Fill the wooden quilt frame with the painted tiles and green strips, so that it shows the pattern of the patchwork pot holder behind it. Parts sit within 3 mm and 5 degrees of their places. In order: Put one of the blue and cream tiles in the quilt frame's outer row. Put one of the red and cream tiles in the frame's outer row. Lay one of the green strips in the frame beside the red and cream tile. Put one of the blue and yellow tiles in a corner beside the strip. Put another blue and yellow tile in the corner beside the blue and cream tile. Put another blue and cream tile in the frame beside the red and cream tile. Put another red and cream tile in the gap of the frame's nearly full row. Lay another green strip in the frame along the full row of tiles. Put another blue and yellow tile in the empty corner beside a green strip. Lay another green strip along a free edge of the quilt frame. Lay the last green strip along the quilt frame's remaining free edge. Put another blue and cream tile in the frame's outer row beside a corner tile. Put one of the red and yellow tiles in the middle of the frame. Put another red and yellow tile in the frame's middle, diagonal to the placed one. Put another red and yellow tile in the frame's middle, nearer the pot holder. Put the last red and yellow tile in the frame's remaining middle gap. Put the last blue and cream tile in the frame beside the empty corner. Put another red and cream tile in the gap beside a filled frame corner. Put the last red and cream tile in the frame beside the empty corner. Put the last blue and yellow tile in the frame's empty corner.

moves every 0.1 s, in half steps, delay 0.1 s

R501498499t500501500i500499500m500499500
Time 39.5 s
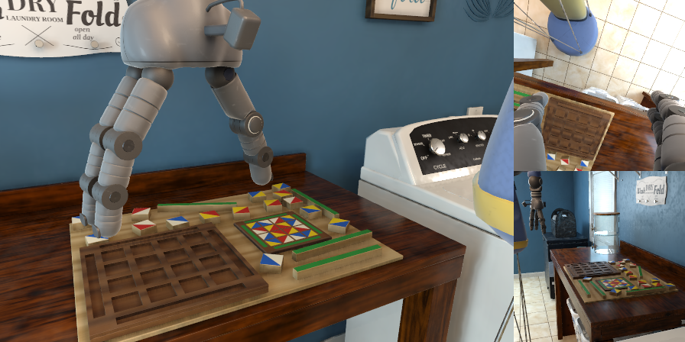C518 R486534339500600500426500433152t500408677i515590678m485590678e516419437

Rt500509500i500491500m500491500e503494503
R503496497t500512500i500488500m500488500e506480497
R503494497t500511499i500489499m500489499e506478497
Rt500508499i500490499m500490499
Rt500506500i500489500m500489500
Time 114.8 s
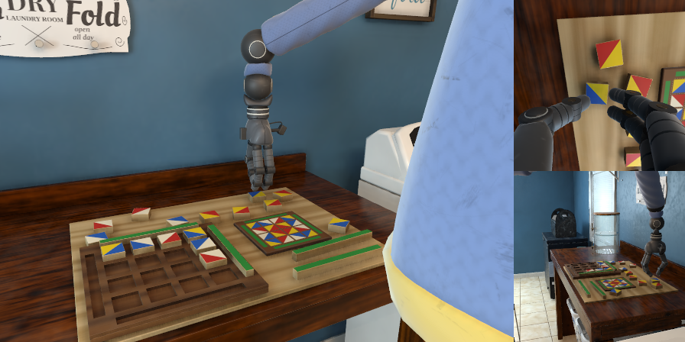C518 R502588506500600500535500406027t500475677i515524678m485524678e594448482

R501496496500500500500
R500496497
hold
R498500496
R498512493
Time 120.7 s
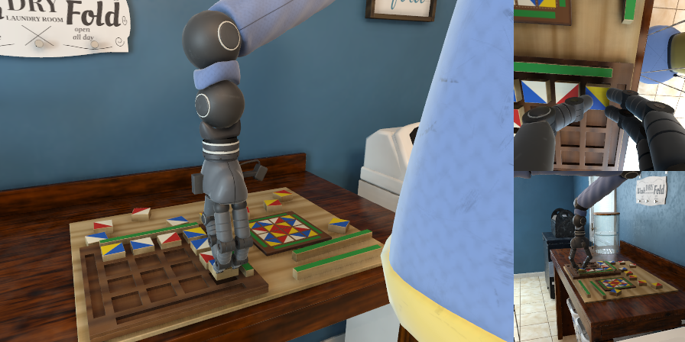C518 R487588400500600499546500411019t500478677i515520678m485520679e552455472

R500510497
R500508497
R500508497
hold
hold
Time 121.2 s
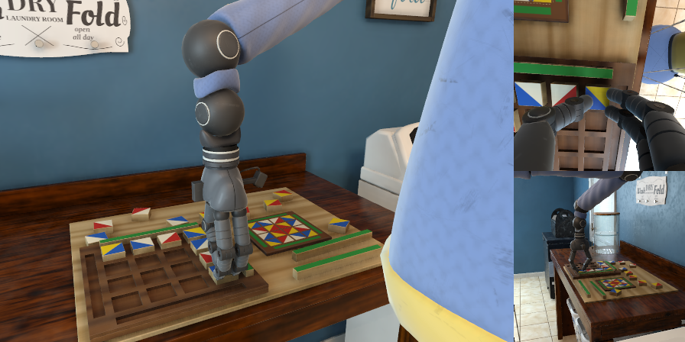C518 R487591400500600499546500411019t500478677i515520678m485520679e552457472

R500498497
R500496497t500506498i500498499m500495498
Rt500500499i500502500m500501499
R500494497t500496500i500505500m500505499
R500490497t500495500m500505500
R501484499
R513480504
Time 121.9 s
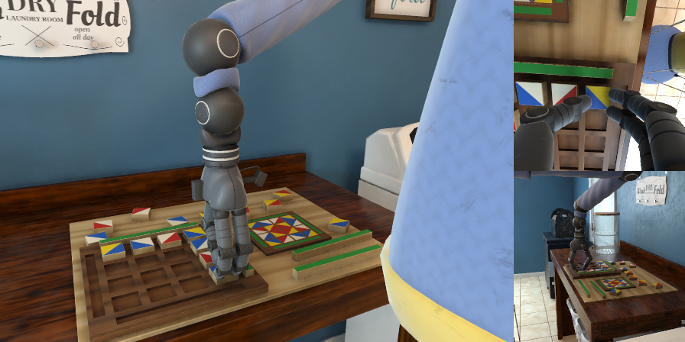C518 R487590400500600499546500411025t500475676i515524678m485523678e552457472

R526480513t500504500i500496500m500496500
R548486527t500508500i500493500m500493500e553482522
R567494539500498500500t500503499i500498499m500497499
R582498550t500502500i500498500m500497500
R592500557503498500500t500504500i500496500m500495500
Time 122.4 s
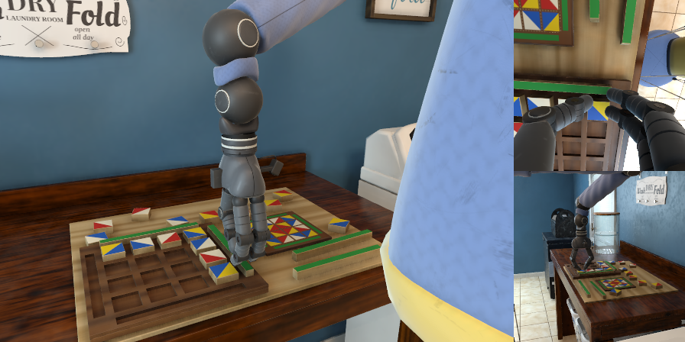C518 R496586406499600499547500411018t500479676i515520678m485520678e563452476

R593496558503498500500t500504501i500497501m500496501e616492527
R595498556501496499500t500504500i500496500m500495500e623492523
R595498556t500501500i500499500m500499500e634490519
R595498556t500504499i500497499m500496499e632494512
R595496559501498499500t500502500i500497500m500499500e638490506
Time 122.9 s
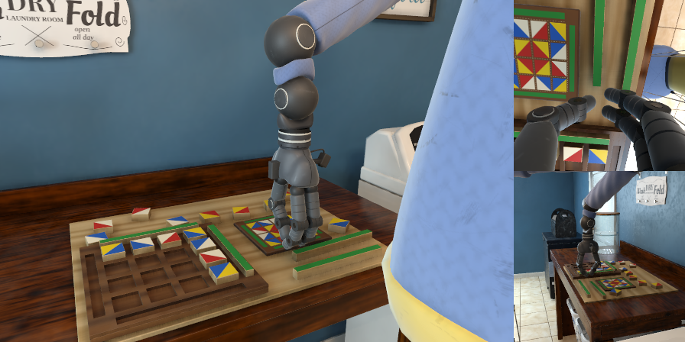C518 R521587421499600500549500413010t500483677i515517678m485515678e594451482

R593504555t500502499i500498499m500498499e636500499
R585504553501498499500t500499500i500499500m500501500e628502493
R573506545e611508490
R552506529501498499500i500500501e582516490
R528500517e553514492
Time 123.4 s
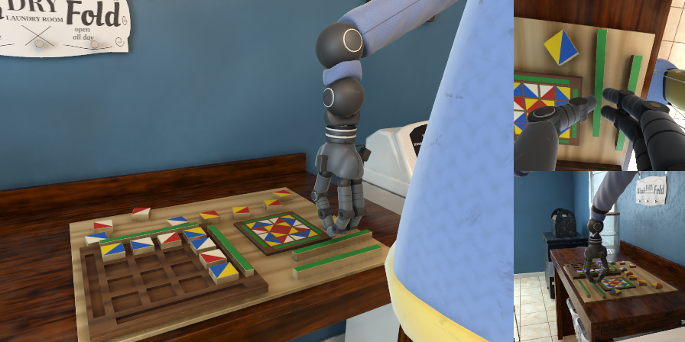C518 R544588435500600500550500413007t500485676i515514677m485514678e627451482

R514504505
R504496501
hold
hold
R498512493
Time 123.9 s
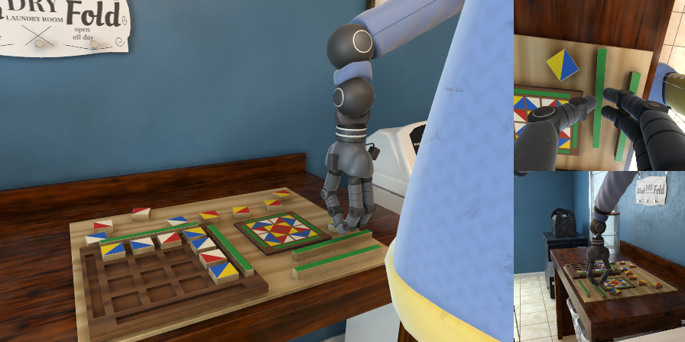C518 R548588438500600500551501414007t500484676i515514678m485514678e633453481

R498524490
R497526492
R498520496500500500500
R500510497
hold
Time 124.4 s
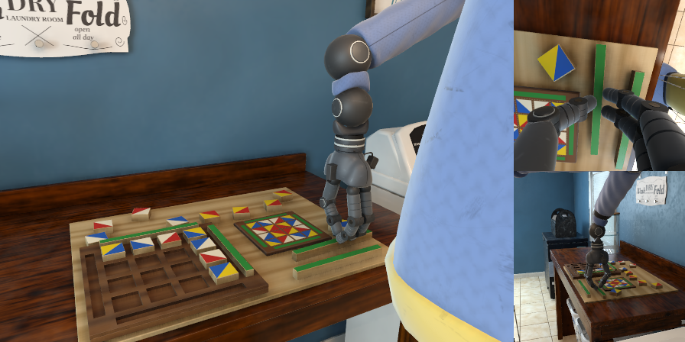C518 R548594437500600500551500414007t500484676i515514678m485514678e631456481

hold
R500498497t500504500i500495500m500496500
hold
Rt500504500i500494500m500495500
Rt500504500i500500499m500495500
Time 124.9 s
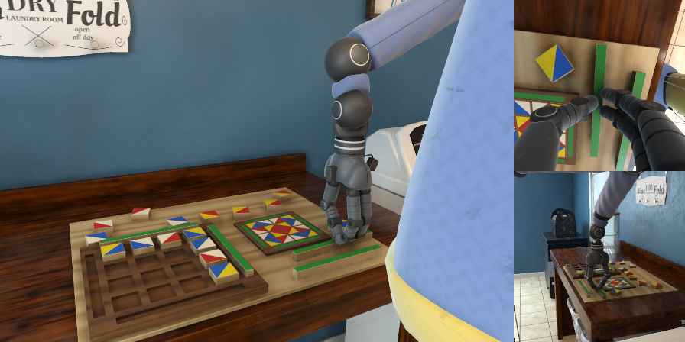C518 R548594437500600500551500414001t500487676i515511679m485511678e631456481

Rt500504500i500500499m500501500
Rt500502499i500496499m500498499
Rt500504498i500493499m500495498
Rt500504498i500493498m500494498
Rt500505498i500493498m500495498
hold
Ri500494498
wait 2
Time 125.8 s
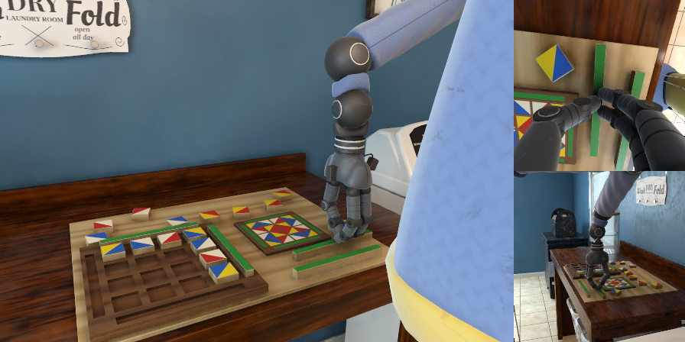C518 R548594437500600500550500414000t500490676i515508678m485508677e631456481

R500490497
R500480497
R500464497
R497452494e510474498
R484452485e489472501
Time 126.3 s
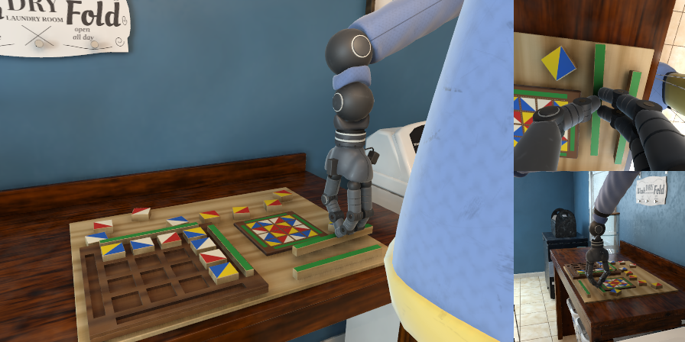C518 R548589437500600500550500414000t500490676i515507678m485507677e632454481

R466462472e465480506
R446480456e430494509
R428488443500502500500e397498509
R419500432e383506507
R412494428e377502502
